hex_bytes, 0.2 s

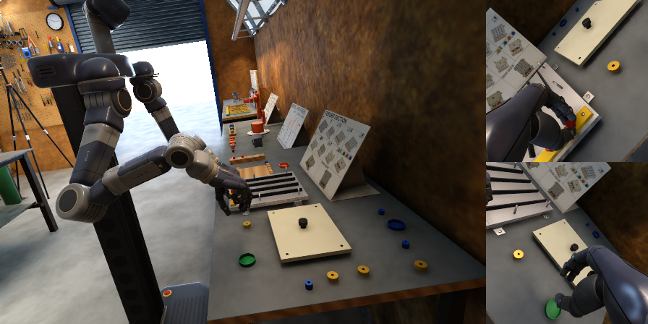R -75 377 692, 1 100 0, 92 -1 40, 27, tips 15 25 124, 24 68 125, 6 68 125, -10 41 66, -21 39 59. L -105 463 957, 3 100 2, -98 2 21, 5, tips 13 -35 124, 23 -53 125, 7 -56 125, -10 -43 56, -22 -42 51. Base. Camera 519, -5 33 94, 99 14 0

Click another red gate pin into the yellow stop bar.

800800800800800800B5D8008008008008008008008008008008008008008008008007FF7CE800800800FFF8137F4808800800800800800800800800800800800800800800800
